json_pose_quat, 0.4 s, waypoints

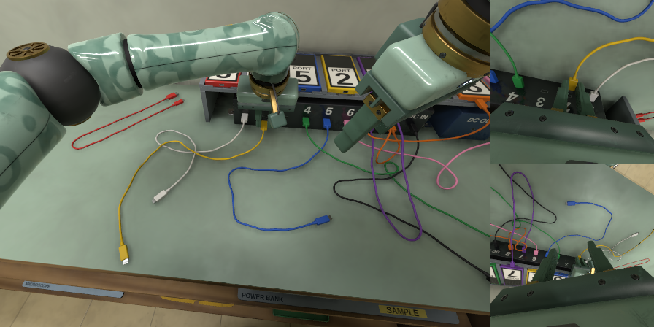R 423 -120 1032, 22 15 -96, -56 83 0, 55. L 612 3 874, 28 0 -96, -1 100 0, 15. Base. Head 6 52. Camera 204 7 1229, 62 6 -78, 10 -100 0
{"right": {"position": [0.423, -0.120, 1.032], "rotation": [0.129, -0.293, 0.947, 0.039], "gripper": 0.055}, "left": {"position": [0.612, 0.003, 0.874], "rotation": [0.140, -0.003, 0.990, 0.002], "gripper": 0.015}, "base": [0.000, 0.000, 0.000], "head": [0.098, 0.900]}

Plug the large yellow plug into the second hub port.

{"left": {"position": [0.623, 0.003, 0.870], "rotation": [0.144, -0.002, 0.990, 0.002], "gripper": 0.000}, "head": [0.101, 0.901]}
